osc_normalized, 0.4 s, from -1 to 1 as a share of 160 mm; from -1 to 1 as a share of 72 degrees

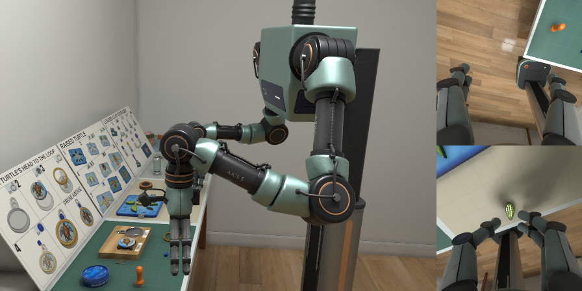R 319 -314 58, 0 0 -100, -53 -85 0, 28, tips 0 -23 145, 12 22 146, -12 22 146. L 408 344 187, 0 0 -100, 0 -100 0, 126, tips 0 75 145, 12 -74 147, -12 -74 147. Base. Camera 446 1086 615, -15 -96 -26, -99 14 4

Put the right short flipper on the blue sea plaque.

[0.003, 0.003, -0.017, -0.001, 0.006, -0.005, 0.56, 0.000, 0.000, 0.000, 0.000, 0.000, 0.000, 0.000, 0.000, 0.000, 0.004, 0.001, -0.002, 0.000, 0.000, 0.000, -1.00, 0.000, 0.000, 0.000, 0.000, 0.000, 0.000, 0.000, 0.000, 0.000, 0.000, 0.000, 0.000]
